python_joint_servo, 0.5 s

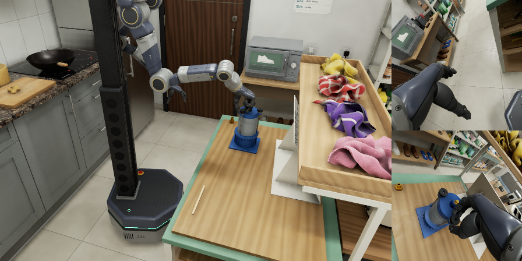R joints 8 23 9 80 20 -74 -40, 556 -248 1031, 0 -1 -100, 92 39 0, 24, tips 15 27 125, 24 66 126, 6 66 125, -10 40 66, -21 39 59. L joints 2 -39 12 79 35 -5 -26, 191 288 797, 0 0 -100, -96 -29 0, 96, tips 15 12 123, 21 -106 124, 4 -106 125, -13 -107 122, -28 -104 102. Torso joints 816. Base. Camera 370 -1440 1655, -2 85 -53, 100 4 2
right.servo_j([0.134, 0.406, 0.153, 1.394, 0.343, -1.290, -0.707])
right.gripper.move(0.024)
right.move_thumb(0.015, 0.027, 0.125)
right.move_index(0.024, 0.066, 0.126)
right.move_middle(0.006, 0.066, 0.125)
right.move_ring(-0.010, 0.040, 0.066)
right.move_little(-0.021, 0.039, 0.059)
left.servo_j([0.027, -0.684, 0.218, 1.386, 0.615, -0.086, -0.449])
left.gripper.move(0.096)
left.move_thumb(0.015, 0.012, 0.123)
left.move_index(0.021, -0.106, 0.124)
left.move_middle(0.004, -0.106, 0.125)
left.move_ring(-0.013, -0.107, 0.122)
left.move_little(-0.028, -0.104, 0.102)
torso.move(0.816)
base.move(0.000, 0.000, 0.000)

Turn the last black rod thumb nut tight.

right.servo_j([0.026, 0.336, 0.166, 1.484, 0.089, -1.182, -0.235])
right.gripper.move(0.007)
right.move_thumb(0.016, 0.034, 0.123)
right.move_index(0.023, 0.060, 0.125)
right.move_middle(0.006, 0.062, 0.124)
left.servo_j([0.028, -0.686, 0.217, 1.387, 0.615, -0.085, -0.449])
